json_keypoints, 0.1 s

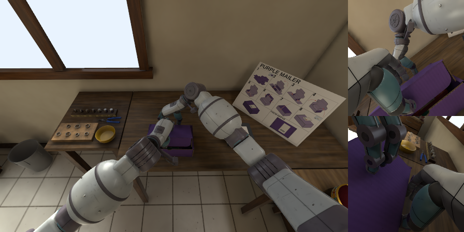R 658 19 48, -14 2 -99, 12 99 0, 49, tips 21 23 153, 30 93 155, 6 93 155. L 533 27 131, 36 -9 -93, -90 22 -37, 51, tips 22 -21 153, 30 -93 155, 6 -93 154. Base. Head 0 49. Camera 131 0 727, 66 0 -75, 0 -100 0
{"right": {"points": [674.8, 17.3, 166.7, 654.0, -15.0, 47.8, 662.6, 53.7, 47.8], "thumb": [21.4, 23.3, 153.2], "index": [29.9, 92.9, 154.5], "middle": [5.9, 93.0, 154.5]}, "left": {"points": [490.6, 38.7, 242.7, 501.1, 35.2, 118.0, 565.7, 19.7, 144.4], "thumb": [21.6, -21.2, 153.3], "index": [29.7, -92.8, 154.7], "middle": [5.7, -93.3, 154.3]}, "base": [0.0, 0.0, 0.000], "head": [-0.001, 0.849]}

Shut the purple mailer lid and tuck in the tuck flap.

{"right": {"points": [675.0, 17.6, 166.5, 654.0, -14.9, 47.7, 662.6, 54.2, 47.6], "thumb": [21.8, 23.2, 153.2], "index": [30.2, 93.3, 154.6]}, "left": {"points": [483.2, 41.1, 230.4, 502.8, 35.2, 107.3, 562.9, 20.8, 136.6], "thumb": [21.4, -23.9, 153.2], "index": [29.7, -92.4, 154.7]}, "base": [-0.1, 0.0, 0.000]}
